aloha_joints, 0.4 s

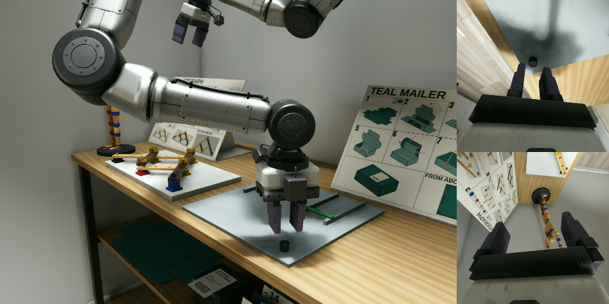R joints 53 -17 -57 73 39 -90 10, 494 237 396, 15 35 -93, -85 53 6, 94. L joints -24 22 -89 101 -24 -80 -77, -140 31 62, 0 0 -100, 16 -99 0, 28. Torso joints 543. Camera -702 146 336, 97 -3 -25, -3 -100 -1
[-0.419, 0.380, -1.557, 1.757, -0.418, -1.392, -1.348, 0.30, 0.933, -0.289, -1.002, 1.269, 0.682, -1.577, 0.181, 1.00, 0.543]

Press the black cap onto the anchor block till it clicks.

[-0.402, 0.364, -1.553, 1.677, -0.406, -1.322, -1.338, 0.30, 0.934, -0.289, -1.002, 1.269, 0.682, -1.577, 0.181, 1.00, 0.543]
